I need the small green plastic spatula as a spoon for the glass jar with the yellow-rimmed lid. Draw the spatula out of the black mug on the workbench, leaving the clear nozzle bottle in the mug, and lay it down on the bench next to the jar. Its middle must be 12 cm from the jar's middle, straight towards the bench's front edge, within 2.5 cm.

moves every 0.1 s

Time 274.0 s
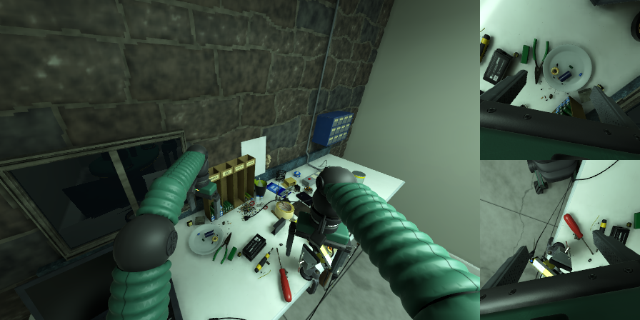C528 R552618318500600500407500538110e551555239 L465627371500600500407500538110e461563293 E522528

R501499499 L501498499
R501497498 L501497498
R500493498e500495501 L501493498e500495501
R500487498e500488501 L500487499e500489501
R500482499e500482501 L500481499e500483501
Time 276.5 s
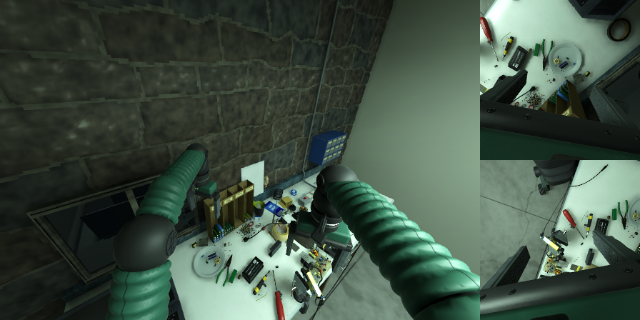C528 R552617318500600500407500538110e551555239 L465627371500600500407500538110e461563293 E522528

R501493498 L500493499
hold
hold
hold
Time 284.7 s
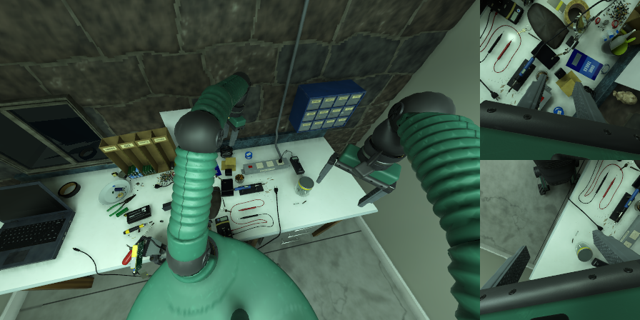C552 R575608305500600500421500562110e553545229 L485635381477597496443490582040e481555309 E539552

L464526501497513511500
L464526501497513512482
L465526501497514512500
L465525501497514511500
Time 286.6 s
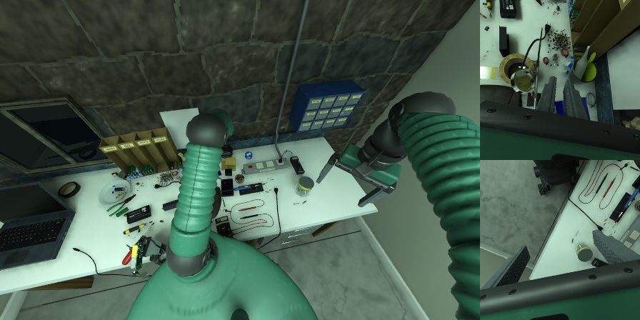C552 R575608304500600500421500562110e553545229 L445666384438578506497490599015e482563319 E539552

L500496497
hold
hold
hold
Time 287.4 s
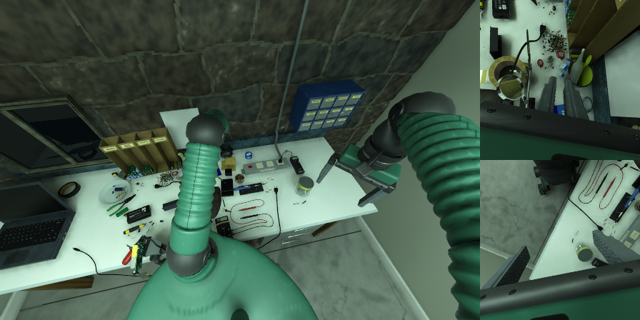C552 R575608305500600500421500562110e553545229 L438670390438578505496490599015e480567323 E539552

L469519527
L468519528
L470517527502501500500
L473515524
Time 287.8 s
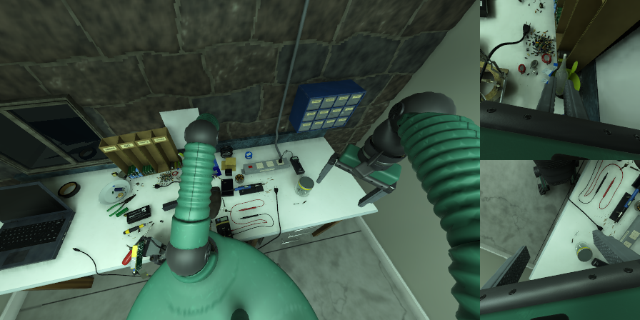C552 R575608304500600500421500562110e553545229 L425678402438578506497490599015e474579332 E539552

L477513520
L480511516
L484508513
L488505510
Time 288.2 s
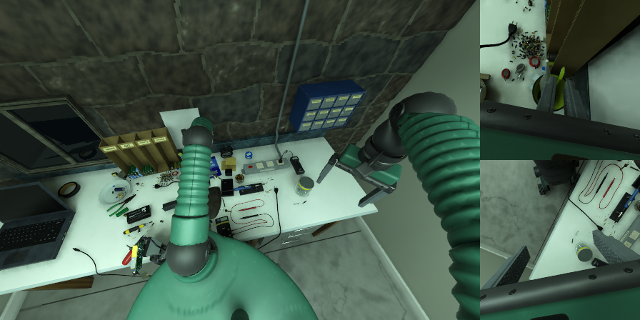C552 R575608304500600500421500562110e553545229 L417684409438579506497490599015e469588337 E539552

L494501505
hold
hold
L500498498
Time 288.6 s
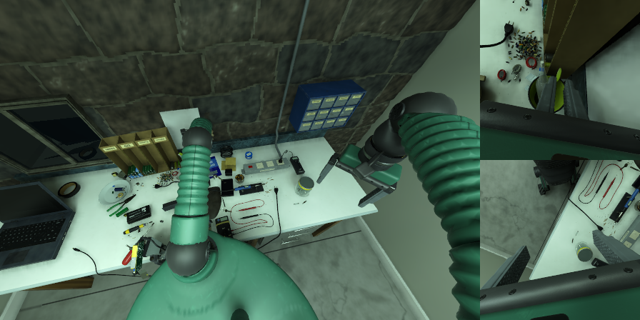C552 R576608304500600500421500562110e553545229 L416684410438578507497489599015e468590338 E539552

L499499498
L493502498
L487504499
L484507499
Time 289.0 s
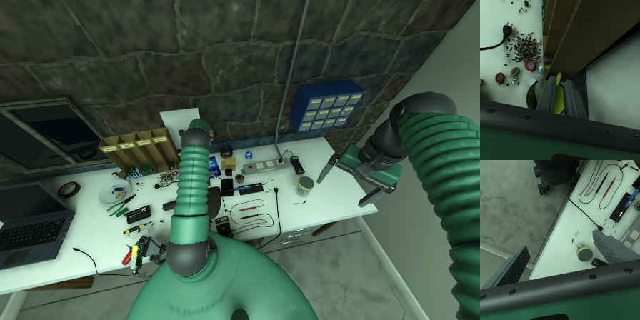C552 R575608304500600500421500562110e553545229 L412686410438578507497489599015e466591339 E539552

L486508499500500500500
L489508499
L491508499
L493507499
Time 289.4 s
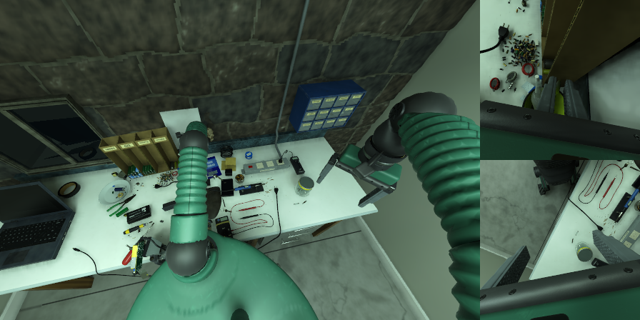C552 R575608304500600500421500562110e553545229 L407690410438578506497489599015e464595340 E539552

L494506499
L496504499
L497502499
L498500499
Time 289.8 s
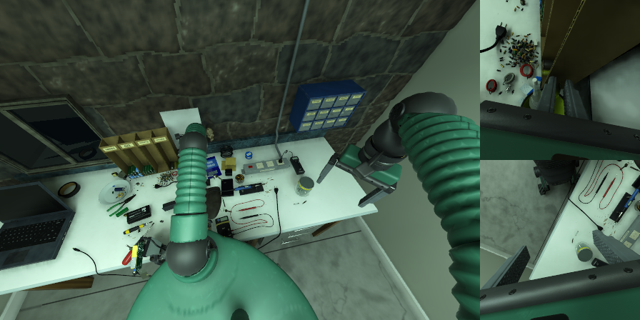C552 R576608304500600500421500562110e553545229 L406693410438578507497489599015e463597340 E539552

hold
hold
L500498498500500500497
hold
L500498499500500500497
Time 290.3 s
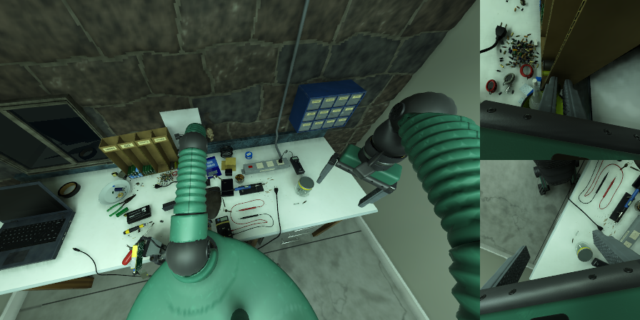C552 R576608304500600500421500562110e553545229 L406693410438578506497489599012e462598340 E539552

hold
L501498498500500500497
L501498498
hold
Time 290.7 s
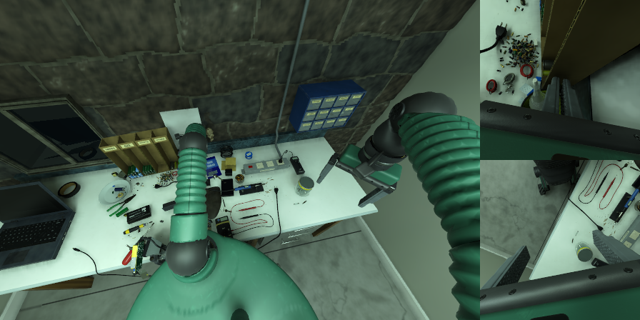C552 R576608304500600500421500562110e553545229 L406693410438578506497490599006e462598340 E539552

L500498499501500500497
hold
hold
L500498498500500501507
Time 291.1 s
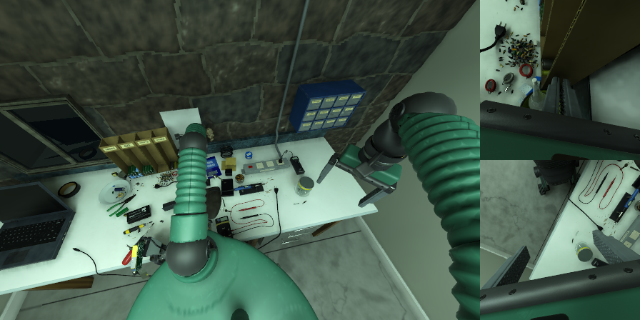C552 R576608304500600500421500562110e553545229 L406693410438578507497489599005e462597340 E539552

hold
hold
hold
hold
L501491498
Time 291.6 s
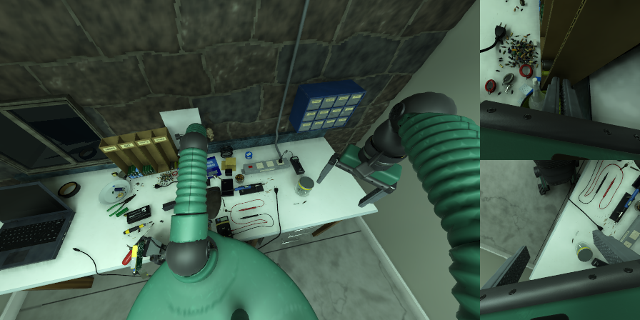C552 R576608304500600500421500562110e553545229 L406693410438578507497489599005e463598340 E539552

L502484498
L502475499
L503469499500500499500
L504461499
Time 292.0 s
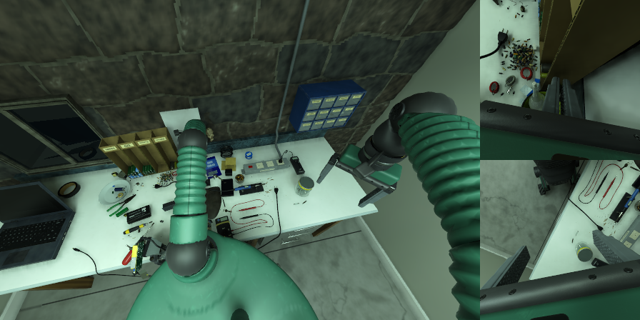C552 R576608304500600500421500562110e553545229 L407684410438578507497489599005e463592338 E539552

L505456499499499500500
L510451498499499500500
L517450497
L530459495
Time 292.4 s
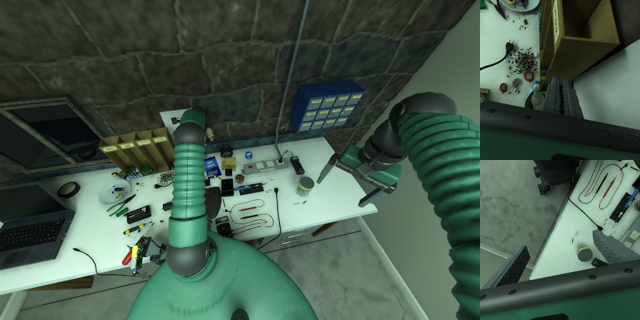C552 R576608304500600500421500562110e553545229 L411665410438579506497489599005e465582334 E539552

L544472492
L552483490
L554489488500500499500e520489492
L554494484500500497500e516487489
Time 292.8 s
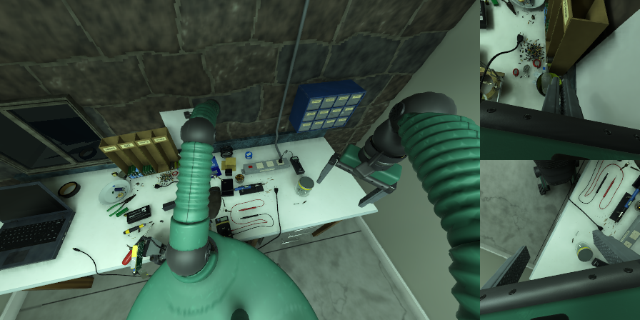C552 R576608304500600500421500562110e553545229 L431657407439579507497489599005e474574329 E539552

L553498479501500494500
L551504473501500490500
L548507468502500487500
L547509466502499486500
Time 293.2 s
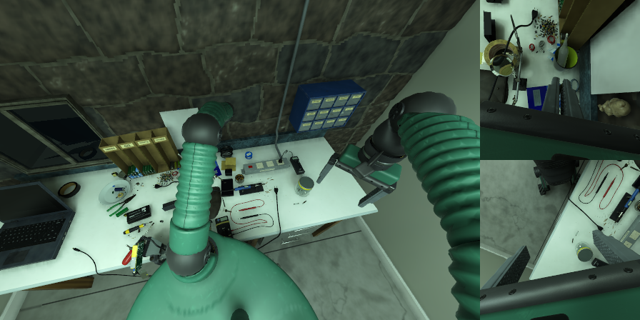C552 R575608304500600500421500562110e553545229 L452658398449585509496487599005e478565321 E539552

L547510466502499486500
L548510466502500485500
L548510466503500485500
L548509466503500485500
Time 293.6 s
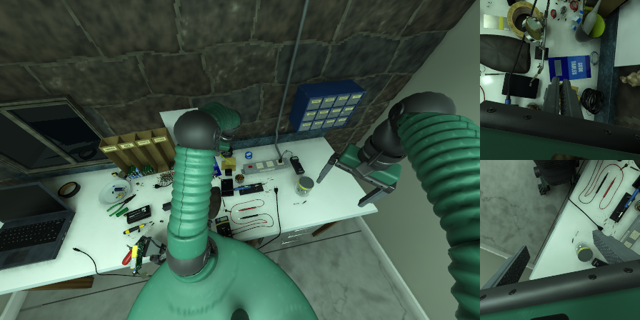C552 R575608304500600500421500562110e553545229 L472663384467593513493484598005e479556311 E539552

L548509466502500486500
L548509466502500486500
L548509466502500485500
L548508467503500485500
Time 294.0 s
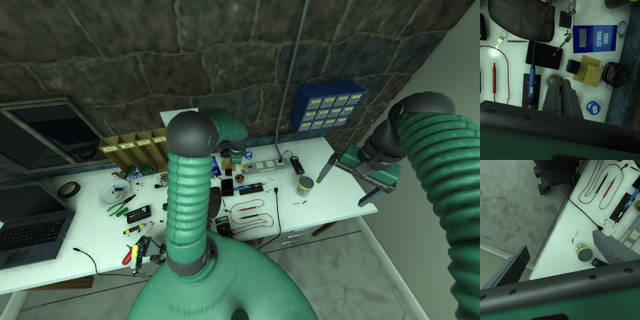C552 R575608305500600500421500562110e553545229 L493668370486598516490482598005e479551303 E539552

L547508467503500485500
L548508466503500486500
L548508466502500486500
L548508466502501486500
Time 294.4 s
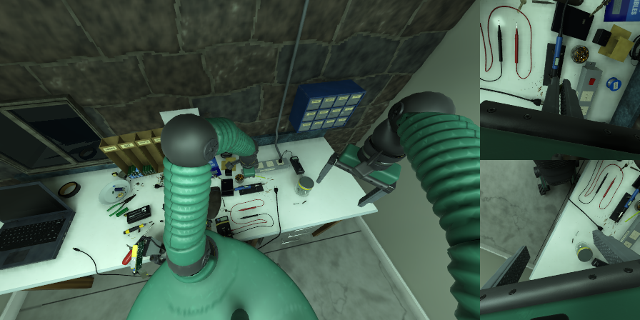C552 R575608305500600500421500562110e553545230 L513672357505598521486480597005e480548297 E539552

L548508467503501485500
L548507467503500485500
L548507466503500486500
L548507466503501486500
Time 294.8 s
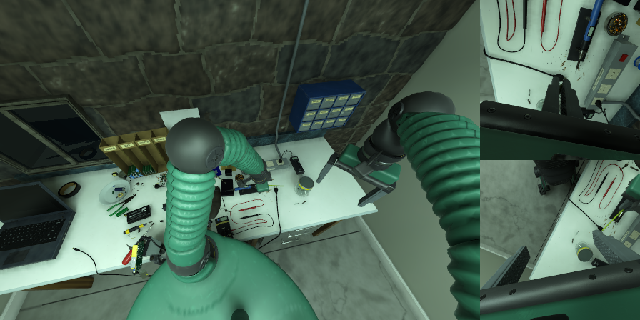C552 R575608305500600500421500562110e553545230 L533675343525594525482479596005e484548293 E539552

L548508467502501486500
L547509470502500486500
L546512474502500488500
L542517483502500492500
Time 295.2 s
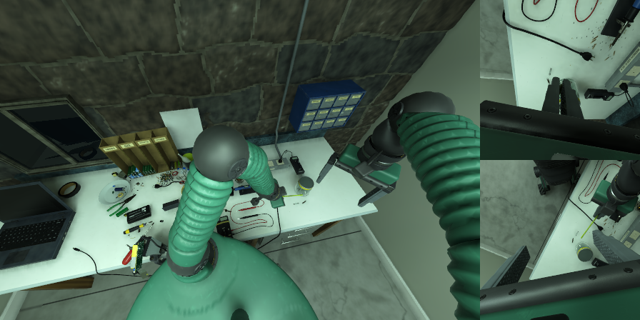C552 R575608305500600500421500562110e553545230 L553680331542587528478480595005e495551292 E539552

L538521493502500495500
L533523501
L528522504
L523519505
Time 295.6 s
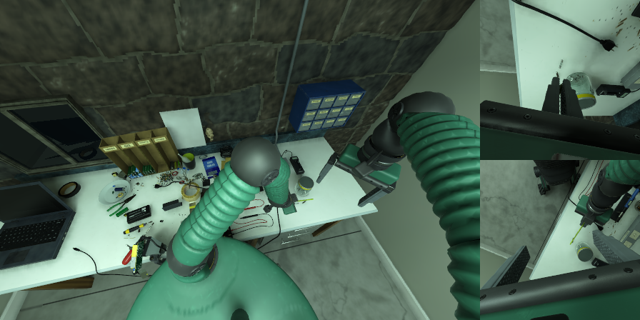C552 R575608305500600500421500562110e552545230 L567690330545584529477479595005e509560295 E539552

L519517504
L516513503
L513510503
L507505501
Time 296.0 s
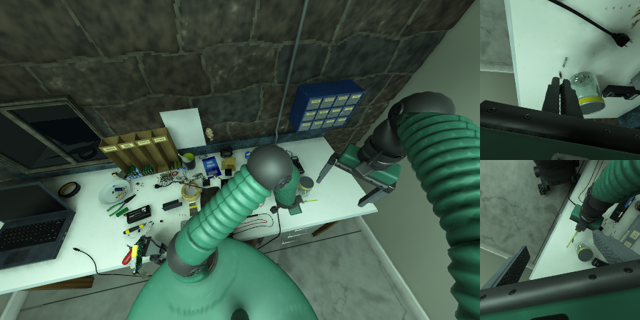C552 R575608305500600500421500562110e552545230 L574696332545584529477479595005e517567296 E539552

hold
hold
hold
hold
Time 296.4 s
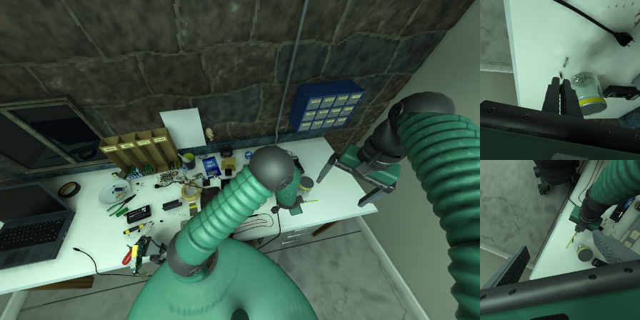C552 R575608305500600500421500562110e553545230 L575697332545584529477479595005e517567297 E539552

hold
L499499501
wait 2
L499499499
hold
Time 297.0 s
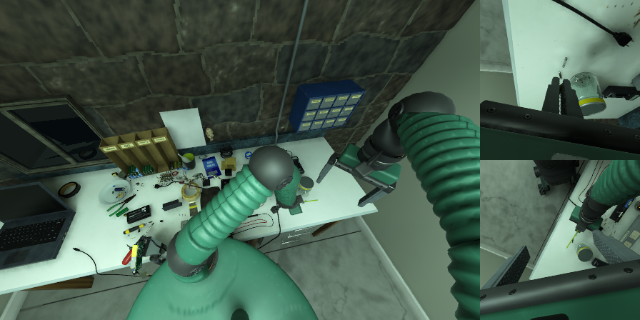C552 R575608305500600500421500562110e553545230 L575697333545584529477479595005e517567297 E539552

hold
L504504500500501499500
L510511500
L514516500
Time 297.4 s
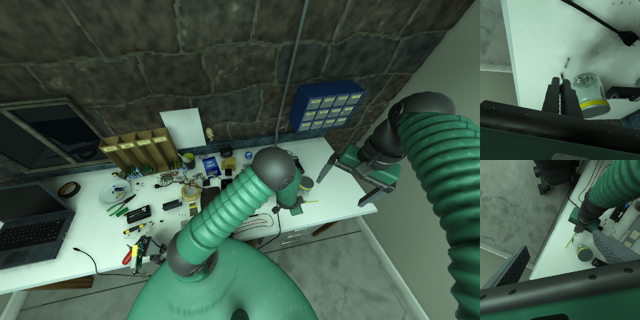C552 R575608305500600500421500562110e553545230 L578700333546584529478479595005e519570298 E539552

L516517501500500499500
L516517501501501498500
L515517500
L513516500
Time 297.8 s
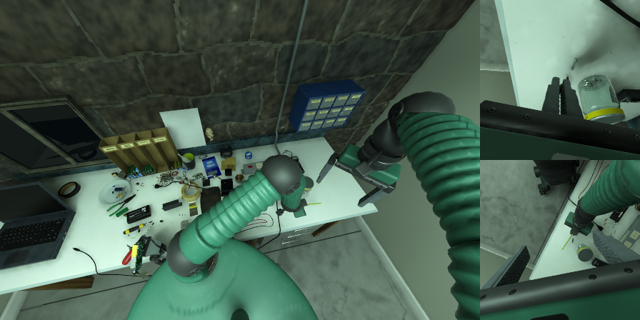C552 R575608305500600500421500562110e552545230 L584709333548583529479479595005e525578300 E539552

L511514500500500499500
L507513500
L504512500
L501511500
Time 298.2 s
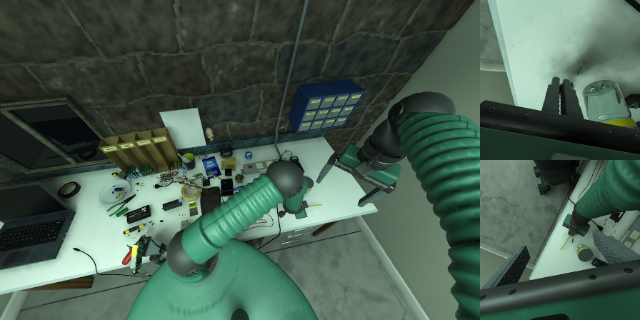C552 R575608305500600500421500562110e552545230 L587715334548583529479479595005e528585301 E539552

L500510499
L499507499
L499505499
hold
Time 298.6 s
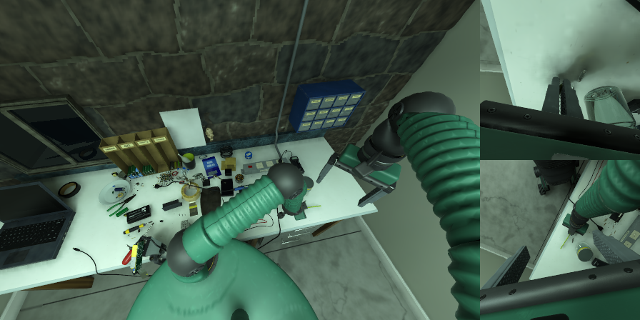C552 R575608305500600500421500562110e552545230 L587718334548583529479479595005e530588302 E539552

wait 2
L499498500500500500510
L499498500500500500517
hold
L499496499500500500530
L496491497
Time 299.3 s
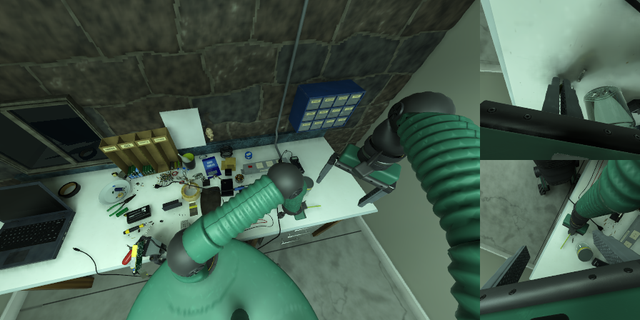C552 R575608305500600500421500562110e552545230 L587718334548583529479479595009e529588302 E539552

L493484495500500500540
L488476493
L485470491500500500524
L482466489
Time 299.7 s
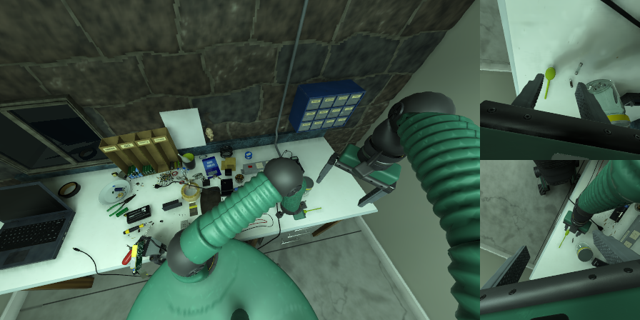C552 R575608305500600500421500562110e552545230 L583709331548583529479479595062e525579299 E539552

L482464489500500500514
L483467490
L485471491500500500507
L488476493
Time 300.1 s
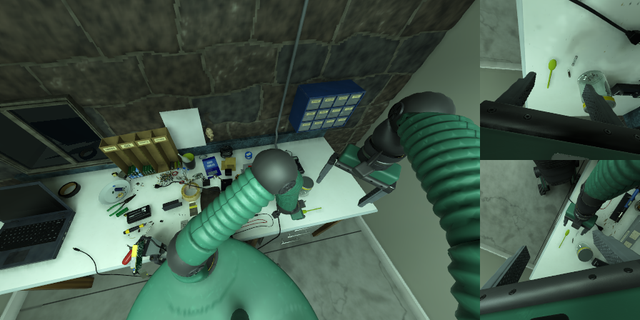C552 R575608305500600500421500562110e553545230 L576696327548583529479479595083e518566294 E539552

L491481495
L495489497
hold
hold
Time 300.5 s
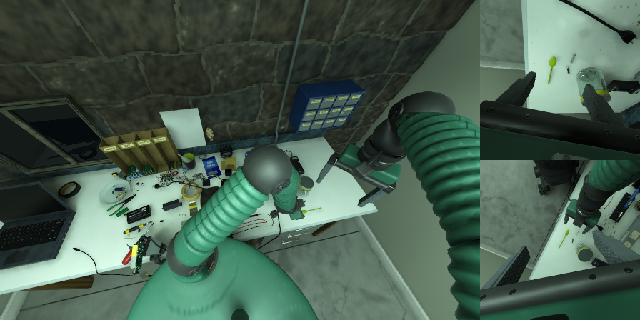C552 R575608305500600500421500562110e553545230 L574691326548583529479479595083e514562292 E539552

hold
hold
hold
hold
